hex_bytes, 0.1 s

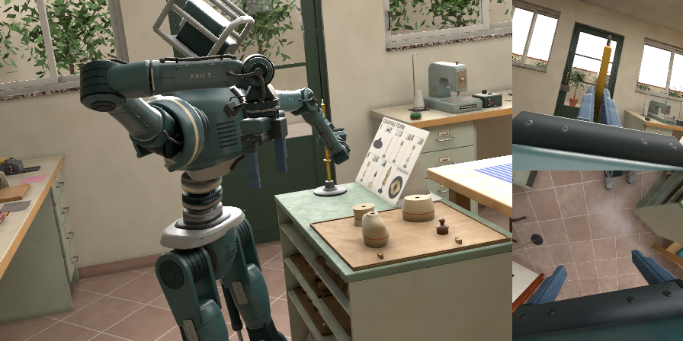R -7 297 1178, 0 100 0, 47 0 88, 110. L 230 422 2416, -15 -46 87, 99 0 17, 11. Base. Camera 714, -3 24 97, 99 11 0

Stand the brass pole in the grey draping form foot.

8008008008008008000007DD8017EC800800800FFE800800800
